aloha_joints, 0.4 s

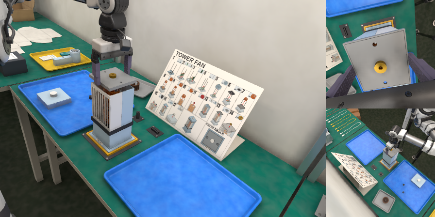R joints -52 99 79 139 76 90 15, 536 -101 265, 1 0 -100, -98 22 -1, 102. Torso joints 683. Base. Camera 36 -550 607, 74 38 -56, 52 -84 13
[-0.904, 1.733, 1.378, 2.422, 1.332, 1.575, 0.253, 0.92, 0.683, 0.000, 0.000, 0.000]

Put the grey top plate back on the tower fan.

[-0.902, 1.716, 1.424, 2.433, 1.379, 1.555, 0.256, 0.83, 0.683, 0.000, 0.000, 0.000]
